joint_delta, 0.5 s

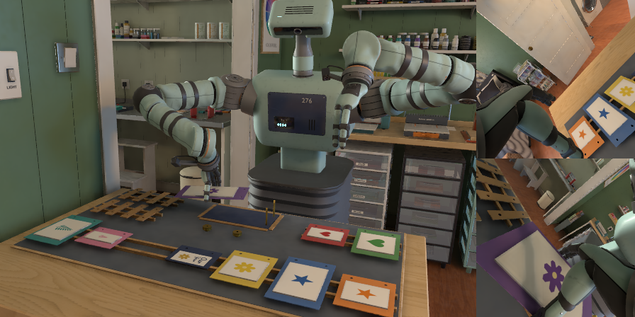R joints 84 56 -84 107 -100 114 13, 360 -174 866, -5 8 -100, -97 -23 3, 81, tips 13 -21 97, 18 100 98, 3 100 100. L joints 94 75 -57 112 106 -101 91, 534 216 1098, 0 0 -100, -100 0 0, 81, tips 13 10 103, 18 -89 104, 3 -90 105. Torso joints 212. Base. Camera 1408 353 1267, -89 -38 -24, -39 92 2

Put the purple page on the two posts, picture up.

R420533557581524414680500t500502501i500498500m500497501 B500500500
